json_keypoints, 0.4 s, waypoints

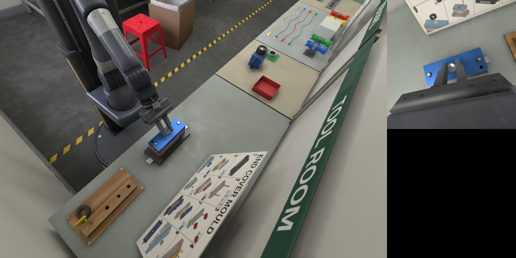R 449 -58 109, 58 -3 -82, -6 -100 0, 21. Base. Camera 711 -314 721, -26 46 -85, 78 62 9
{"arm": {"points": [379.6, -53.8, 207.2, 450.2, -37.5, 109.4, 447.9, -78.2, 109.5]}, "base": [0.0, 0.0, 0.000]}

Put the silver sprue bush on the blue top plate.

{"arm": {"points": [379.9, -54.8, 200.1, 449.7, -49.0, 102.1, 448.6, -69.0, 102.2]}, "base": [0.0, -0.2, 0.000]}
